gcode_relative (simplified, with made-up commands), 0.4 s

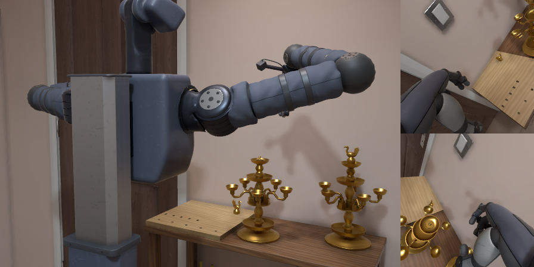R 471 -278 422, 0 0 -100, 90 44 0, 27, tips 16 18 107, 17 76 108, 6 43 74, -10 40 66, -22 39 60. L 461 219 343, 0 0 -100, -87 50 0, 77, tips 15 -1 124, 24 -92 125, 6 -92 125, -10 -40 66, -21 -39 60. Base. Camera -876 -654 529, 89 45 -12, 45 -89 0

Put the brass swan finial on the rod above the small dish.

T1 G91 G1 X0.0 Y0.0 Z0.0 A0.0 B0.0 C0.0 S31.0
T1 M100 (thumb) 0.3 -3.8 5.9
T1 M100 (index) -0.5 5.4 7.5
T1 M100 (middle) -0.5 0.9 9.3
T2 G91 G1 X0.0 Y0.0 Z0.0 A0.0 B0.0 C0.0 S77.1
